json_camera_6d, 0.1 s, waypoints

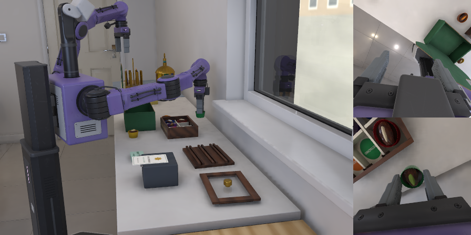R 117 -38 1809, 2 97 26, 18 -26 95, 47. L -295 -369 1986, 2 97 25, 54 20 -81, 94. Base. Camera 509, -2 -97 -25
{"right": {"position": [0.117, -0.038, 1.809], "rotation": [-0.984, -0.027, 0.174, 0.175, -0.258, 0.950], "gripper": 0.047}, "left": {"position": [-0.295, -0.369, 1.986], "rotation": [0.839, -0.155, 0.522, 0.544, 0.200, -0.815], "gripper": 0.094}, "base": [0.000, 0.000, 0.000]}

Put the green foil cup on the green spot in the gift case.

{"right": {"position": [0.101, -0.056, 1.788], "rotation": [-0.995, -0.009, 0.101, 0.100, -0.258, 0.961], "gripper": 0.045}, "left": {"position": [-0.295, -0.369, 1.986], "rotation": [0.839, -0.156, 0.522, 0.544, 0.201, -0.815], "gripper": 0.094}, "base": [0.000, 0.000, 0.000]}
